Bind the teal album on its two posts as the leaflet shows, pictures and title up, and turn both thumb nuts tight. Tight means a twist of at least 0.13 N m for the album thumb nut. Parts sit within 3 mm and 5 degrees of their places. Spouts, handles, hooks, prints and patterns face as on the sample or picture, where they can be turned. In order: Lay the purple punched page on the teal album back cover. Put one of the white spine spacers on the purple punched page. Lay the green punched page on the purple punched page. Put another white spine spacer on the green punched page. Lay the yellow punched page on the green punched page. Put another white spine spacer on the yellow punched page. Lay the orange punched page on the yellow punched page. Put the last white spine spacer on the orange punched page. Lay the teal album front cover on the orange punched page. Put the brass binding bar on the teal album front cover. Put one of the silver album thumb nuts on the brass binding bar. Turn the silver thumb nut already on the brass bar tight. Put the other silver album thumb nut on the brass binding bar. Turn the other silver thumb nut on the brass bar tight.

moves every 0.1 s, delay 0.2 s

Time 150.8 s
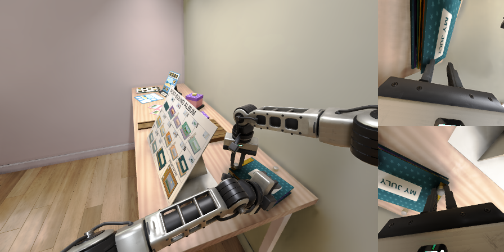C530 R546610363500600500410500544018e583537304 L568606332578546542541411522030e460585279

R500500501500556500500e497494500
R500500501500556500500
R500500500500555500500
R500500500500555500500
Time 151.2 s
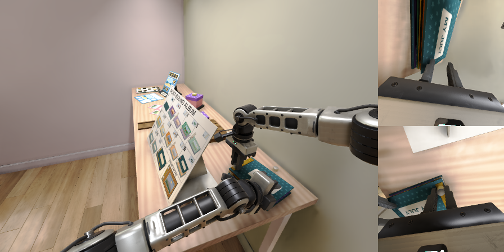C530 R546610363500600500472500596018e583536304 L568607333578546542541411522030e460585279

R500500500500555500500
R500500500500555500500
R500500500500556500500
R500500500500556500500
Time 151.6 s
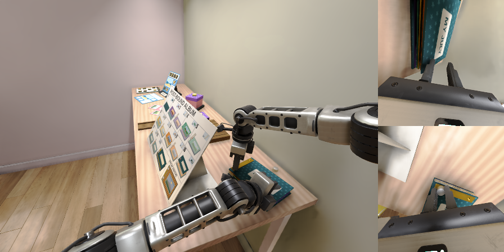C530 R546610363500600500551500586018e582535304 L568607333578546542541411521030e460585278

R500500500500555500500e497494501
R500500500500555500500
R500500500500555500500
R500500500500555500500
